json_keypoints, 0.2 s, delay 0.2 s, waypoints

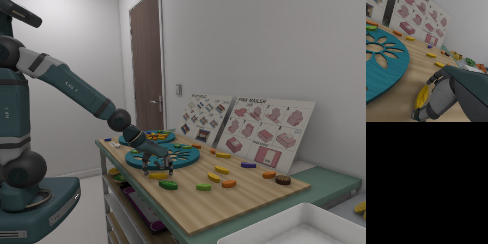R 453 120 36, -1 20 -98, 100 -2 -2, 48, tips 15 4 124, 15 91 126, 6 43 74. Base. Camera 551 -696 362, -1 98 -17, 100 0 -3
{"arm": {"points": [453.9, 96.8, 154.0, 418.6, 121.0, 36.8, 486.8, 119.5, 35.8], "thumb": [15.2, 4.1, 124.2], "index": [15.0, 91.1, 125.6], "middle": [6.2, 43.3, 74.1]}, "base": [0.0, 0.0, 0.000]}

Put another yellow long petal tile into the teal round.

{"arm": {"points": [455.2, 95.9, 149.8, 424.2, 120.3, 32.8, 482.7, 119.8, 31.8], "thumb": [15.2, 10.9, 124.2], "index": [15.0, 87.0, 125.6], "middle": [6.2, 43.4, 73.6]}, "base": [-0.1, 0.0, -0.001]}
